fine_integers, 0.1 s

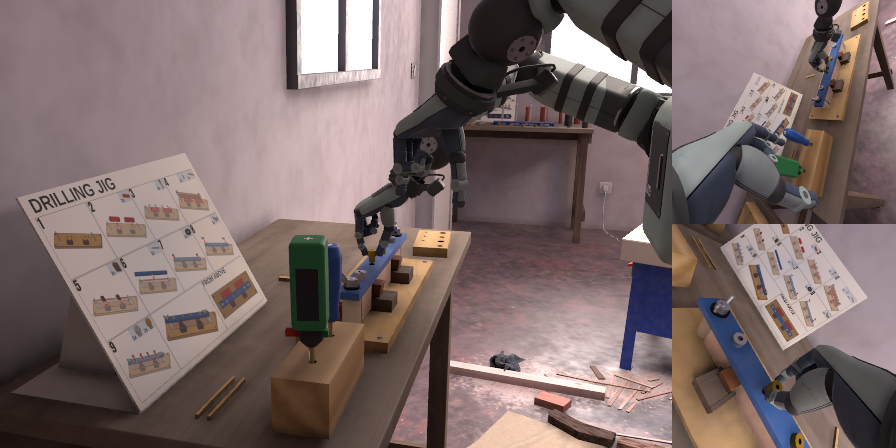R 561 -45 107, 2 4 -100, 97 25 3, 5, tips 13 27 105, 13 51 106, 5 38 53, -8 37 46. L 415 319 283, 1 0 -100, -86 51 -1, 48, tips 13 2 105, 12 -80 106, 5 -36 62, -9 -34 55. Base. Camera 303 1098 432, 27 -94 -23, -96 -27 0
56141,-4520,10653,-19136,-24844,-653,478,1298,2737,10491,1291,5109,10555,515,3840,5293,-827,3652,4643,41499,31871,28291,-15559,27267,-99,4788,1271,212,10454,1247,-8035,10555,548,-3638,6215,-854,-3387,5528,0,0,0

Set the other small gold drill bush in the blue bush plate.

56155,-4448,10082,-19126,-24840,-613,0,1412,4171,10056,1495,3696,10056,509,3788,5319,-825,3656,4635,41499,31872,28289,-15559,27263,-100,4727,1264,150,10431,1240,-7984,10545,546,-3637,6223,-853,-3387,5537,6,6,2
